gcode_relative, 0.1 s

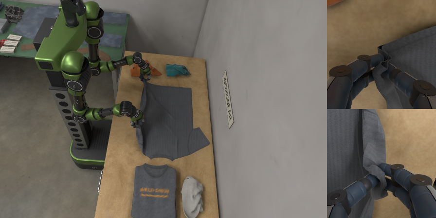R 405 -231 964, 0 0 -100, -97 -23 0, 0, tips 0 -9 146, 12 4 147, -12 4 147. L 426 254 888, -1 -1 -100, 95 -31 0, 0, tips 0 6 146, 12 -6 148, -12 -7 147. Base. Camera 467 -1092 2432, 7 57 -82, 99 3 10

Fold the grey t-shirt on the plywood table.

T1 G91 G1 X6.4 Y-0.1 Z-1.0 A0.0 B0.1 C0.4 S0.0
T2 G91 G1 X4.2 Y-0.5 Z-0.2
